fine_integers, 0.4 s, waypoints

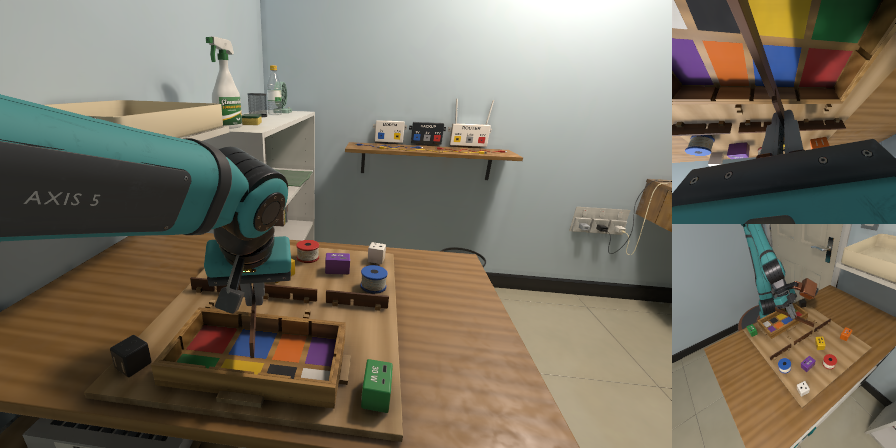R 515 -96 83, 42 13 -90, -29 96 0, 4. Camera 58 -268 402, 92 9 -37, 11 -99 3
51538,-9607,8289,-3916,26658,932,398

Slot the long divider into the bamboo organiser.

49160,-10189,8373,4127,26556,-999,0
